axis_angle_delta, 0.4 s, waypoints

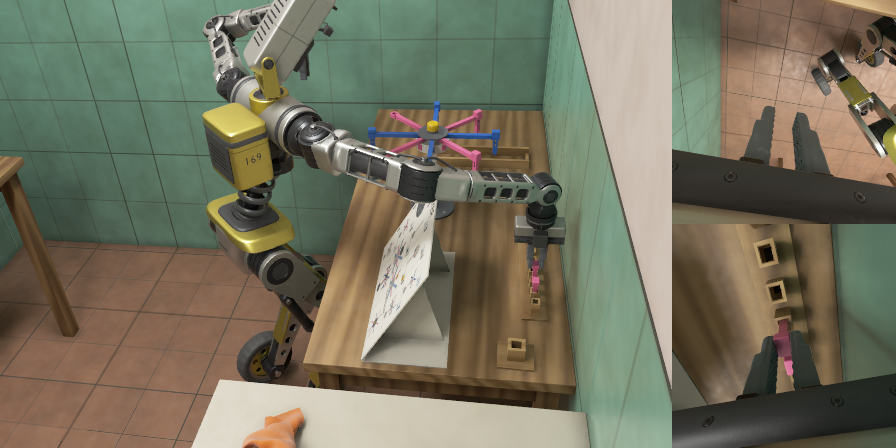R 376 -631 98, 0 0 -100, 72 -69 0, 15. L 304 276 316, 0 0 -100, -73 -69 0, 20. Base. Camera -673 -1497 1165, 41 71 -58, 83 -55 -8

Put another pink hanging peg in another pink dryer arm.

right position: -0.1 8.0 12.3; rotation: 0.00 0.00 1.00 25.9; gripper: 0.1
left position: 0.0 0.0 0.0
base: 0.0 0.0 0.0
